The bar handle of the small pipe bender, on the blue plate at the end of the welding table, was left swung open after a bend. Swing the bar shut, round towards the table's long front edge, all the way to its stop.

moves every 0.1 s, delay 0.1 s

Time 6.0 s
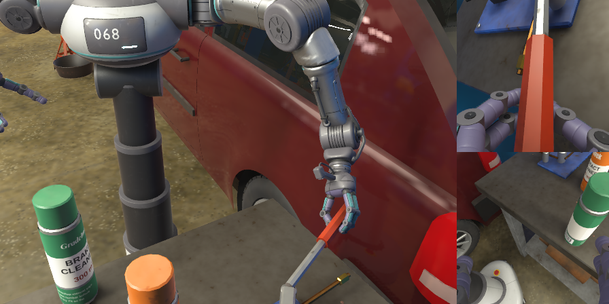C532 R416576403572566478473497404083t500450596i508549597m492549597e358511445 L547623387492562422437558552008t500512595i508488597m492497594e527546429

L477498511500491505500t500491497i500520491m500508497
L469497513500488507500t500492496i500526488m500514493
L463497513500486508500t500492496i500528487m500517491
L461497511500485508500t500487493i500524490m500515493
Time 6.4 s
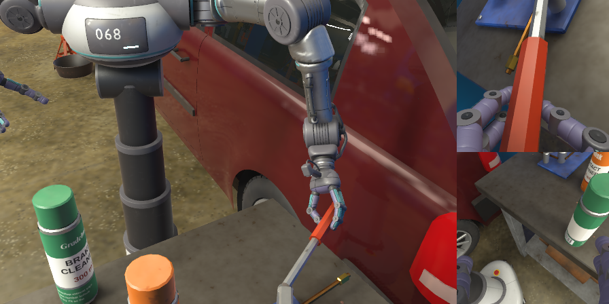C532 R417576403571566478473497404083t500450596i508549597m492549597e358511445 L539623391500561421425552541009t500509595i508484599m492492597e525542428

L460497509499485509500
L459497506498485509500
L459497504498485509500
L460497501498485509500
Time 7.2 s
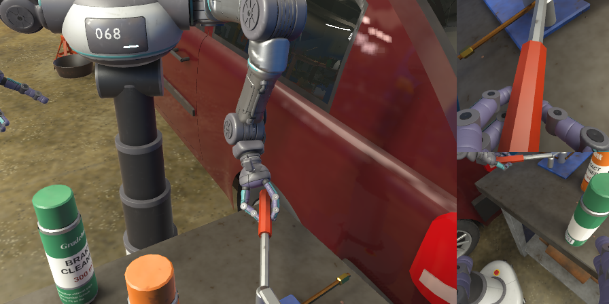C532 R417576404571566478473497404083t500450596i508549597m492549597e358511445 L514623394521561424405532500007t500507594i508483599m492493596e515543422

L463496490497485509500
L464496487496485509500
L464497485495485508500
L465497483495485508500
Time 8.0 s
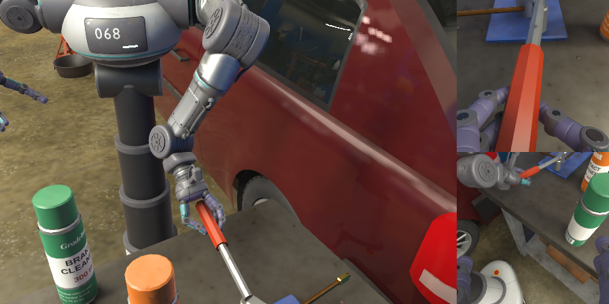C532 R416576404571566478473497404083t500450596i508549597m492549597e358511445 L488623384542561433414505450007t500505593i508480599m492492596e499551416

L475496479495487506500
L478496480495488505500
L481497482496490504500
L484497483497492503500
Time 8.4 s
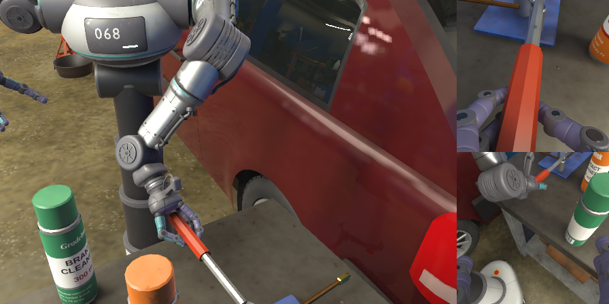C532 R416576404571566478473497404083t500450596i508549597m492549597e358511445 L481623377550561438425495434007t500504593i508480599m492493596e492555416

L486496485498493501500
L488496487499494500500
L491497490
L493496493
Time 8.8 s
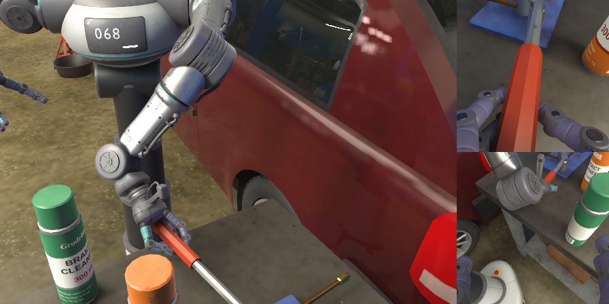C532 R416576404571566478473497404083t500450596i508549597m492549597e358511445 L478623373555561443432494427007t500504592i508479599m492492596e488558416

L493497493499500500500
hold
Lt500493496i500527491m500514494
L495497496499501499500t500497498i500514497m500507497
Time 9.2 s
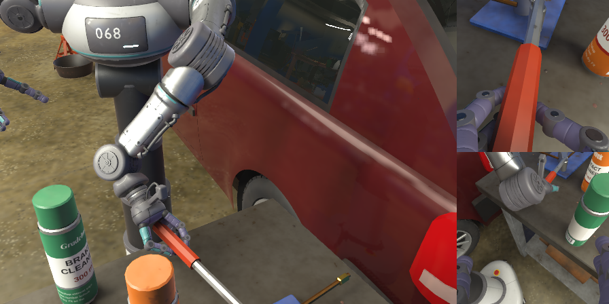C532 R416576404571566478473497404083t500450596i508549597m492549597e358511445 L477623373555561443432493427007t500503592i508479599m492492596e488558416

L498497500499504499500t500501500i500501500m500501500
L501497503500505499500i500499500m500499500
L503496505500504500500t500501500
L503494506500503500500
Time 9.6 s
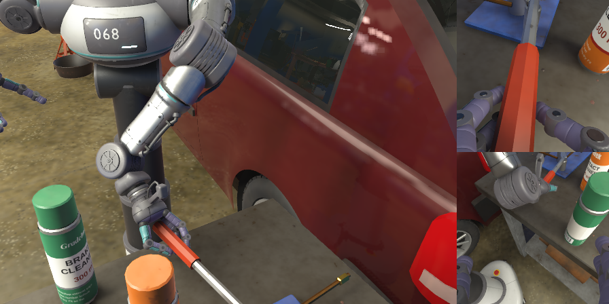C532 R416576403572566478473497404083t500450596i508549597m492549597e358511445 L477623374552561440428493431011t500506593i508477599m492490596e490556416

L502492505t500500499i500499499m500499499
L499483506t500503499i500496499m500494499
L496472510t500509500i500495499m500489499
L492464514t500515500i500494498m500489498
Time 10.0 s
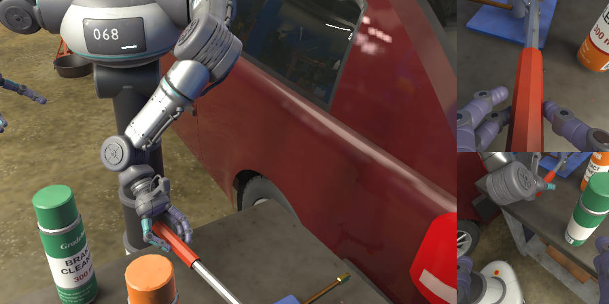C532 R416576403572566478473497404083t500450596i508549597m492549597e358511445 L478620376550561439427493433021t500512594i508476598m492483598e492553416

L489461516t500517502i500493499m500487500
L488464517t500515501i500491499m500489500
L488470517t500513501i500490500m500490501
L492480512t500512501i500489500m500490501
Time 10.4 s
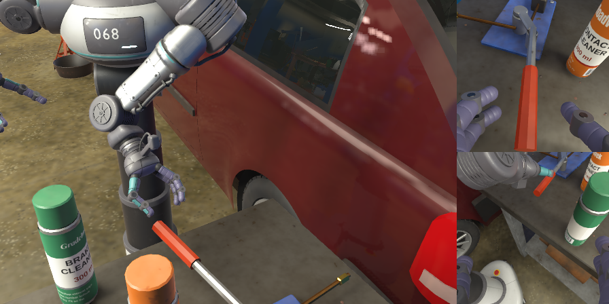C532 R416576404572566478473497404083t500450596i508549597m492549597e358511445 L473603383550561439426493433050t500529596i508467597m492470596e492539417

L497492506t500510500m500491500
Lt500506500
L500500500i500500499
hold
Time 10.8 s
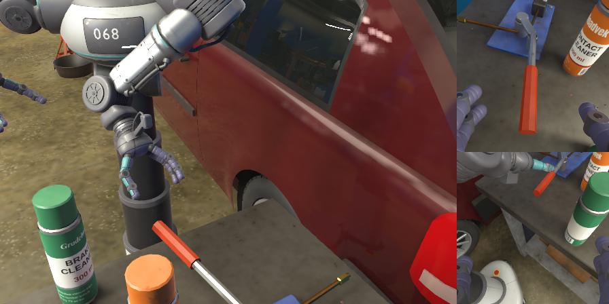C532 R416576404572566478473497404083t500450596i508549597m492549597e358511445 L472599385550561439426493433070t500540596i508458597m492460597e492537417

hold
hold
hold
hold
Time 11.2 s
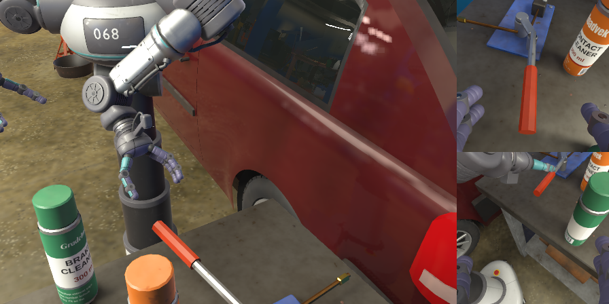C532 R416576404572566478473497404083t500450596i508549597m492549597e358511445 L471599385550561439426493433070t500541596i508459596m492460597e492537417

hold
hold
hold
hold
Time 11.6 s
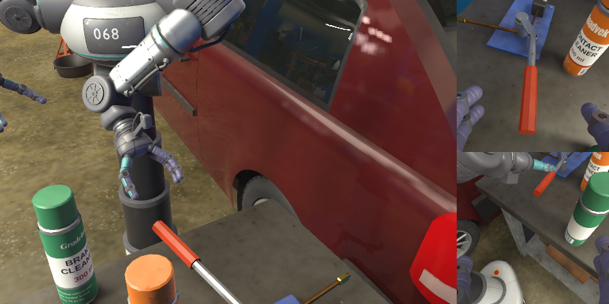C532 R416576404572566478473497404083t500450596i508549597m492549597e358511445 L471599385550561439426493433070t500541596i508459596m492460597e492537417

done
